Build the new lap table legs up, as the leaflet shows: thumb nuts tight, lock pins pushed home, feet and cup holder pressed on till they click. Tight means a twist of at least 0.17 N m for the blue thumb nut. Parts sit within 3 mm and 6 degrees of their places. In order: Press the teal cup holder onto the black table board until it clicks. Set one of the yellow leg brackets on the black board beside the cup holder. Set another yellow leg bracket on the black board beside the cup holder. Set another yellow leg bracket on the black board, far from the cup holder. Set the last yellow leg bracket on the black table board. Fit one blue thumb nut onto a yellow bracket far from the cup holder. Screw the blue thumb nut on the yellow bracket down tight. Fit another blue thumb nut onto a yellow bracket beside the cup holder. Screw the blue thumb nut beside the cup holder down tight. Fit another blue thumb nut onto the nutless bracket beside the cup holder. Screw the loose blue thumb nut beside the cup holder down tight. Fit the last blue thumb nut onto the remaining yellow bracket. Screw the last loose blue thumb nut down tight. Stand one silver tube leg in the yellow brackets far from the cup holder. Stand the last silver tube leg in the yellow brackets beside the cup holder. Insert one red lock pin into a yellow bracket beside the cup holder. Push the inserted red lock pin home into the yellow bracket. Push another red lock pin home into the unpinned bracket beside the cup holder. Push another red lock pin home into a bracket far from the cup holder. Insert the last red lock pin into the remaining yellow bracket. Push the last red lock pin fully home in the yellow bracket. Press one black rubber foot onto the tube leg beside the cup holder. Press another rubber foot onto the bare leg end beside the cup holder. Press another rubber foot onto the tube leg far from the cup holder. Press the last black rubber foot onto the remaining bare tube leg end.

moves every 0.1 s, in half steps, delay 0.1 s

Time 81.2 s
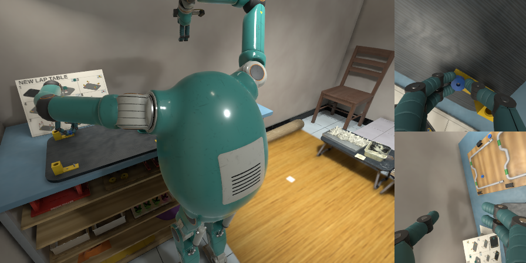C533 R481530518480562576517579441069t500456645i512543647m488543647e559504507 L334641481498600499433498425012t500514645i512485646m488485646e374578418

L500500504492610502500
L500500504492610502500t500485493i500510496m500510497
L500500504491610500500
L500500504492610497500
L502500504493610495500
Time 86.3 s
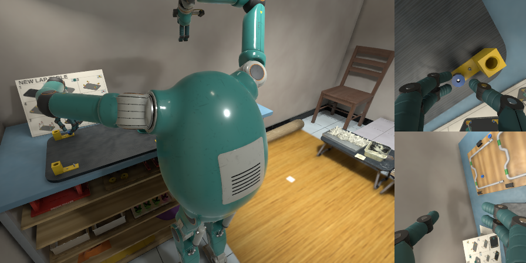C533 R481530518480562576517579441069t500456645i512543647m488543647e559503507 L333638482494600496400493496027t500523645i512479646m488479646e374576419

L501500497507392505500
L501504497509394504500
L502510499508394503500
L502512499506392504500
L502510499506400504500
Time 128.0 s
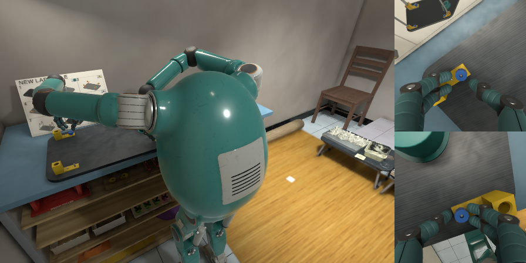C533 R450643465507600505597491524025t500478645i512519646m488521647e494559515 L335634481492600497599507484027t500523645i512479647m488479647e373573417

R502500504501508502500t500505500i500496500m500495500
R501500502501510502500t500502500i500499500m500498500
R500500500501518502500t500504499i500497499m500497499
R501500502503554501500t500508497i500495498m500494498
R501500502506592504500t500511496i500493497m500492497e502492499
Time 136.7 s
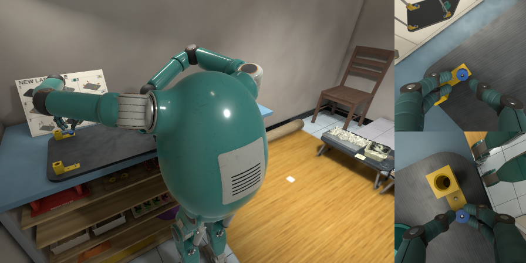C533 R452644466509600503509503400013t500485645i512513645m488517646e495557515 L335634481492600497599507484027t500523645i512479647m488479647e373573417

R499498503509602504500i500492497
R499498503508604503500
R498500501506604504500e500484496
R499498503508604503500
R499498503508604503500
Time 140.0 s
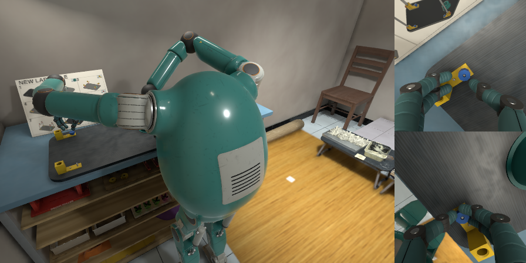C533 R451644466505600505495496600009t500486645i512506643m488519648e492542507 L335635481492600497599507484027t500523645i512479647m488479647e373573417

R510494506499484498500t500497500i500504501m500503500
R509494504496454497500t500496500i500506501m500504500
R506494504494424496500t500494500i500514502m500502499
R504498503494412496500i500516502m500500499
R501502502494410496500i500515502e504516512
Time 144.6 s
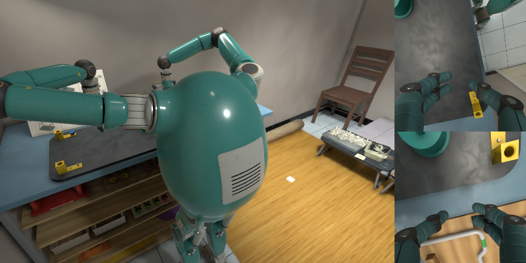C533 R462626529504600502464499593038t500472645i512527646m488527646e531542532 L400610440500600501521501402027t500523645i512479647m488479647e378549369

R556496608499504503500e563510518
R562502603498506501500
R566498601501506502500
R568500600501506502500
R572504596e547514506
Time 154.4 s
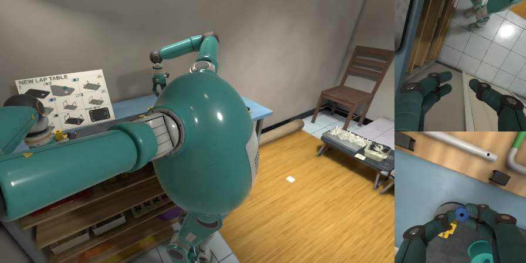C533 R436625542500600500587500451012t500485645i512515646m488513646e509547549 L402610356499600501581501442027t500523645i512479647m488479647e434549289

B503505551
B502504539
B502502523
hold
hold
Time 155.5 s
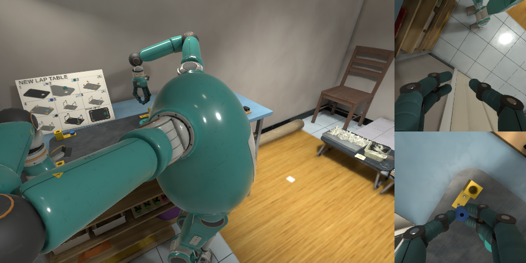C533 R419625532500600500592500462012t500485645i512515646m488513646e491547548 L407610344500600501588501452027t500523645i512479647m488479647e448549280

R482544482
R482550482502496499500
R488544488
R495526494
hold
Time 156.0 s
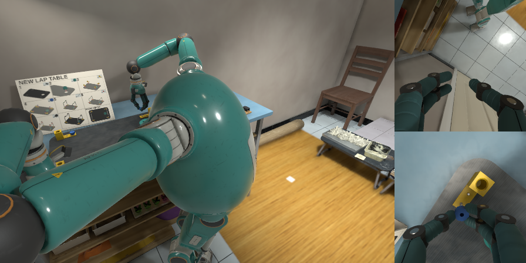C533 R416636528501600500593499464012t500485645i512515646m488513646e483550548 L407610344500600501588501452027t500523645i512479647m488479647e448549280

R499500498
hold
R500502500
R501514502495500498500
R499524503492500497500
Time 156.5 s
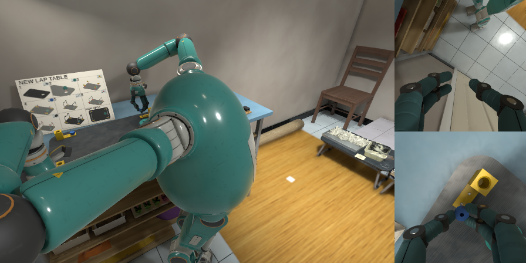C533 R416637528501600500593500464012t500485645i512515646m488513646e482550548 L407610344500600501588501452027t500523645i512479647m488479647e448549280

R498526501492500497500
R500522500
R500518500
R500516500500506500500
R500508500504544498500
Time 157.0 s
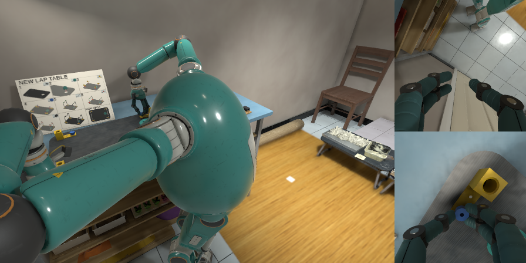C533 R416643528502600495593496463012t500485645i512516646m488513646e480552548 L407610344500600501588501452027t500523645i512479647m488479647e448549280

R498502501509584496500
R498502501511604495500
R500502500511608495500e484496499
R500502500511608495500
R500500500511608495500
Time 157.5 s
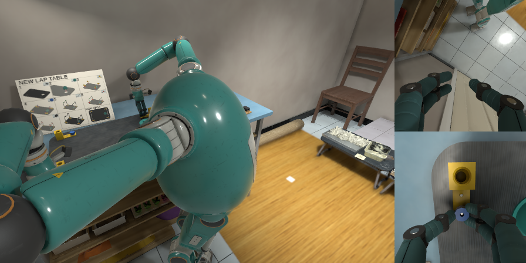C533 R416643529505600501536499407012t500485645i512515646m488513646e478551548 L408610344500600501588501452027t500523645i512479647m488479647e448549280

R500500500510608497500
R500502500508610503500
R500502500509610504500e497494499
R500500500506608504500
R498500501506606504500
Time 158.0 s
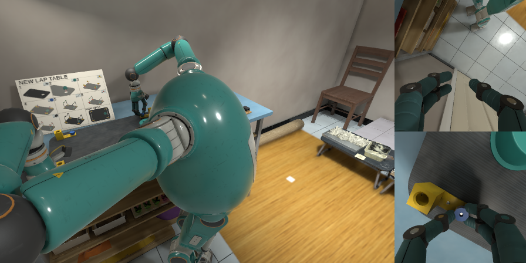C533 R417643529507600503440507420012t500484646i512515646m488512646e477551548 L408610344499600501588501452027t500523645i512479647m488479647e448549280

R498502501507608505500
R500502500507608505500
R500500500507608505500t500515493i500489495m500495498
R498502501506606504500e496494500
R498502501506606504500
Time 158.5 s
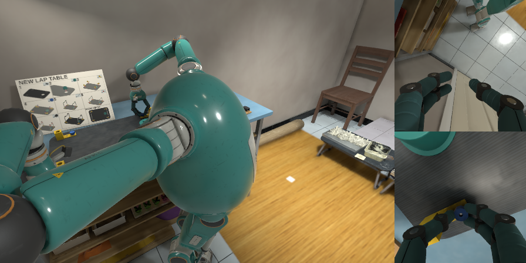C533 R417643529506600503400506499012t500484646i512514646m488512646e478551548 L408610344500600501588501452027t500523645i512479647m488479647e448549280

R497500499509606504500
R497500499509608504500
R497500499507608505500
R498500501507606505500
R496500502506606504500e494496501
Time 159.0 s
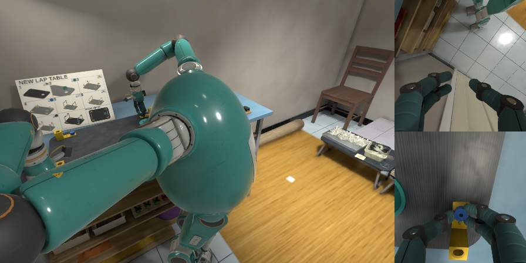C533 R417643528505600505455498589012t500484645i512514645m488513646e478551548 L408610344500600501588501452027t500523645i512479647m488479647e448549280

R496500502506608504500
R496500502507608505500
R496500502509608504500
R496500502509606504500e493496499
R497500504507598505500
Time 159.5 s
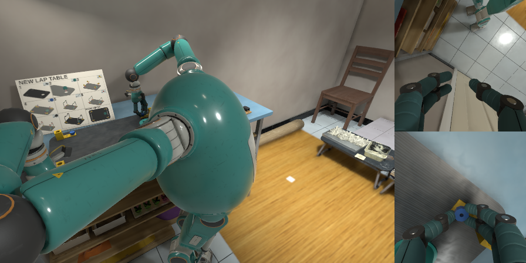C533 R416643528507600505552492585012t500485645i512515646m488513646e476551547 L408610344499600501588501452027t500523645i512479647m488479647e448549280

R499500503504562503500
R499500503503524501500
hold
hold
R501498502t500510496i500491496m500494498
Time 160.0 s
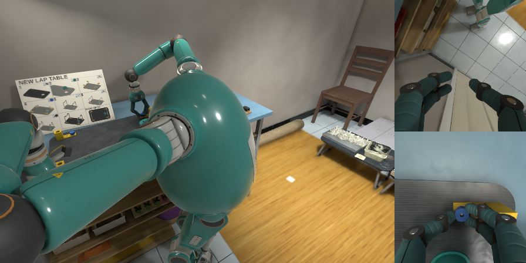C533 R416643528507600505580491559012t500485644i512515646m488513646e476551547 L407610343500600501588501452027t500523645i512479647m488479647e448549280

R501494502500498500500t500503499i500497499m500498500
R501494502499494498500t500499500i500501500m500501500
R501492502499482498500t500498500i500502500m500502500
R501490502497446499500t500497500i500503500m500504500
R501490502494408496500t500497500i500504500m500504500
R503492501493392495500i500502500m500504500e505496502
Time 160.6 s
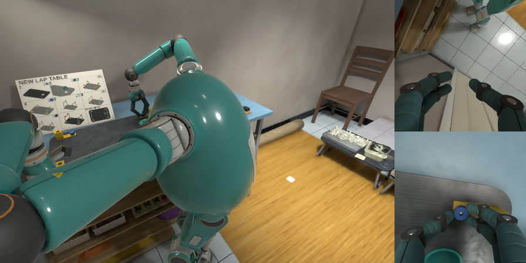C533 R416642528506600505567492574018t500482645i512517646m488516647e477550547 L407610344499600501588501452027t500523645i512479647m488479647e448549280

R503494501494390496500m500504500e506496499
R501496502494390496500t500498500i500501500
R501500502493390495500m500502500
R501498502493390495500i500502500
R501500502493390495500t500499500m500501500e503498501
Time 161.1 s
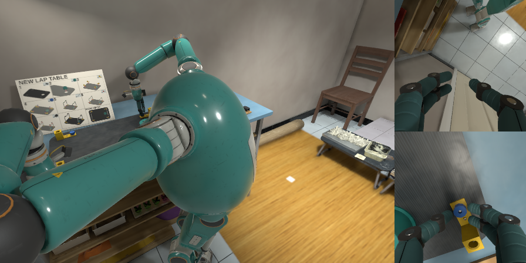C533 R417640529506600505461498592025t500478645i512520646m488521647e479550548 L407610344500600501588501452027t500523645i512479647m488479647e448549280

R498500501494390496500
R498500501492390497500
R499502503493390495500
R499500503493388495500e496498500
R498500501493390495500
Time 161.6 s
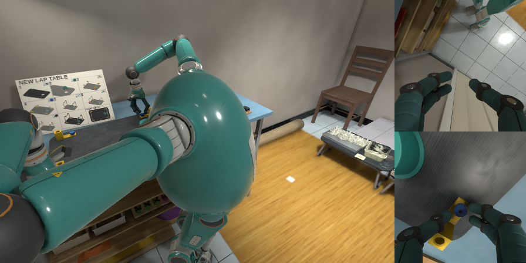C533 R417640529506600503403505523027t500478645i512521646m488521647e479551548 L407610344500600501588501452027t500523645i512479647m488479647e448549280

R497498499494390496500
R498500501493390495500
R498500501493390495500
R500502500491390496500e496496500
R497500499492390497500
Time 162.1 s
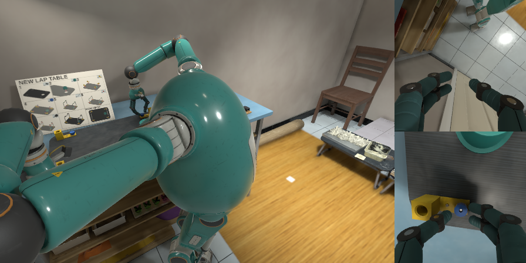C533 R416640529507600503440507421027t500478645i512521646m488521647e478551548 L407610344500600501588501452027t500523645i512479647m488479647e448549280

R497498499494390496500
R499500498494390496500
R499502498493390495500
R499502498493390495500
R499504498494390496500e493498499
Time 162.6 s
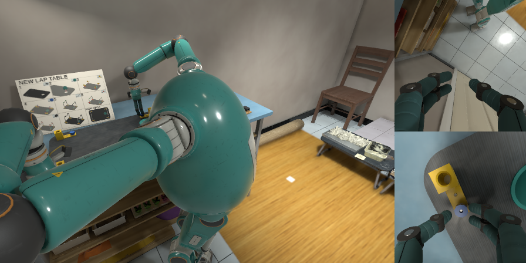C533 R416641529508600504538500408027t500478645i512521646m488521647e477552548 L407610344499600501588501452027t500523645i512479647m488479647e448549280

R501508497494390496500
R501510497493390495500
R502510499493398495500
R500508500495436498500
hold
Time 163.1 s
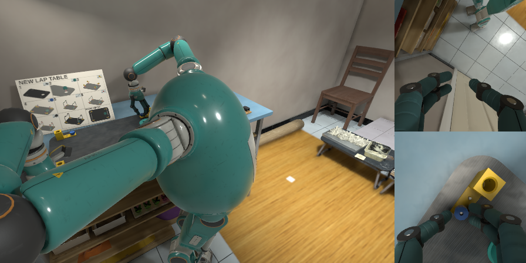C533 R416643528508600505596493474027t500478645i512521646m488521647e476552548 L407610344499600501588501452027t500523645i512479647m488479647e448549280

R500500500500496500500
hold
hold
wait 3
R501500497
hold
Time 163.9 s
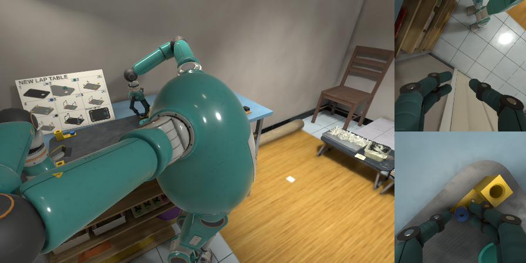C533 R416643528508600505598493484027t500478645i512521646m488521647e476552548 L407610344500600501588501452027t500523645i512479647m488479647e448549280

hold
hold
R501500502500504500500t500504500i500496500m500495500
R501500502500508500500
R500500500501510502500t500504500m500495500
R500500500503516501500t500504500i500496500m500495500
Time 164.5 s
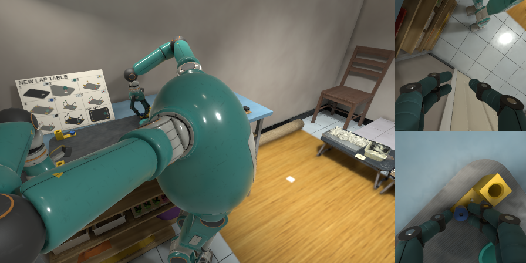C533 R416643528508600505598493481022t500480645i512519646m488519647e476552548 L407610344500600501588501452027t500523645i512479647m488479647e448549280

R500500500504552503500t500504500i500496500m500497500e497494499
R499500503506590504500t500504498i500497499m500496498
R499500503506606504500t500508497i500495498m500495498
R499500503506608504500t500510496i500493497m500493497
R501500502507610505500t500511495i500492497m500493497
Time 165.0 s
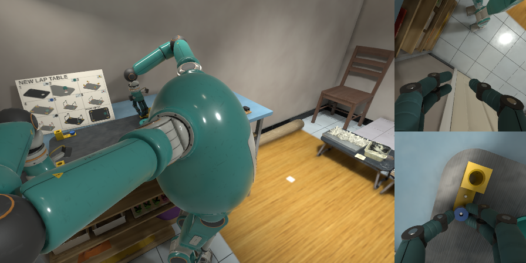C533 R416643529508600504564498423015t500483645i512516646m488514646e476552548 L407610344500600501588501452027t500523645i512479647m488479647e448549280

R501500502507610505500t500512495i500491497m500492497e502492499
R500500500507610505500i500490497m500492497
R500498500506610504500t500513495m500491497
R500498500506610504500t500511496i500492498m500493498
R501498502509610504500t500513495i500491497m500492498
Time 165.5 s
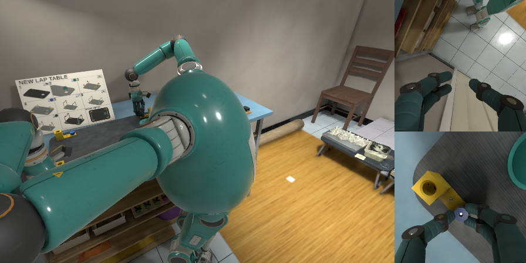C533 R416643529508600503466505406013t500484645i512515646m488513645e477551548 L408610344500600501588501452027t500523645i512479647m488479647e448549280

R501500502509610504500t500509496i500494498m500496499
R500500500507610505500
R500500500507610505500t500511496i500493498m500494498e501494502
R502500499506610504500t500513495i500492498
R502500499506610504500t500512495i500494498m500495498
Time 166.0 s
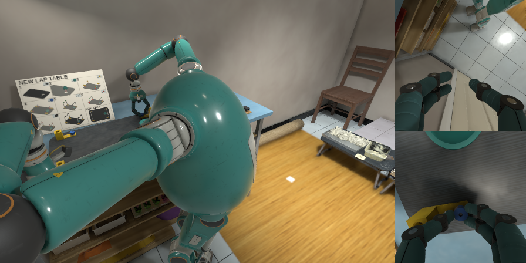C533 R417643529506600503402506482014t500483645i512515645m488513646e478551548 L408610344500600501588501452027t500523645i512479647m488479647e448549280

R502500499506610504500t500513495i500493498m500493498
R500500500508610503500t500514494i500491497m500492497
R500500500508610503500e496494500
R499500498509610504500t500515494i500490497m500491497
R499500498507610505500
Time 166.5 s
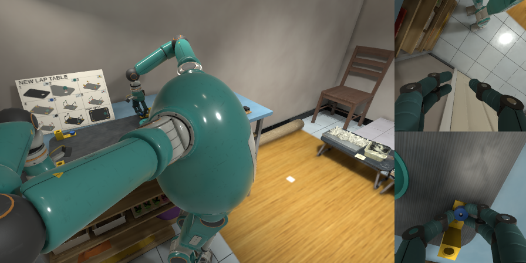C533 R417643529506600504435501576013t500484645i512515646m488513646e478551548 L407610343499600501588501452027t500523645i512479647m488479647e448549280

R499500498507610505500
R499500498506610504500
R497500499506610504500e491496500
R498500501506612504500t500512495i500491497m500492496
R498500501509610504500i500492497
